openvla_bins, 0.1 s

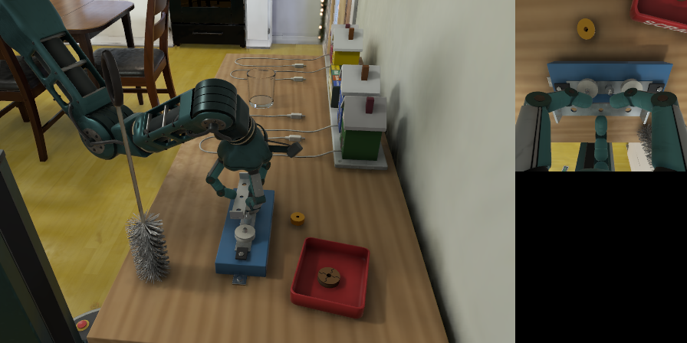R -24 55 818, 0 82 57, -58 46 -67, 31, tips 0 -23 135, 20 11 135, -22 13 136. Base. Camera 584, -1 -82 -57

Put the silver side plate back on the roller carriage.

130 132 127 128 128 128 29 128 128 128 128 128 128 128 128 128 128 128 128
